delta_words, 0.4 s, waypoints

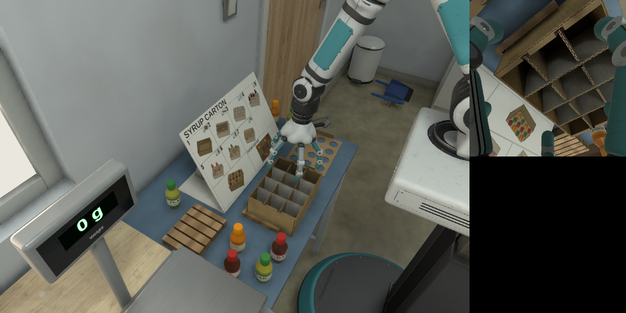R 192 738 768, -6 99 -9, -52 -11 -85, 144, tips 0 -78 147, 77 -25 147, 48 66 147, -47 65 147, -77 -25 147. Base. Camera 870, 1 69 73, 100 -1 0

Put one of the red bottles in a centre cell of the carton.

R left 15 up 46 away 74 tipaway 1 tipright 1 close 25t500509500i484505500m490487500r510486500l516505500 B500500500
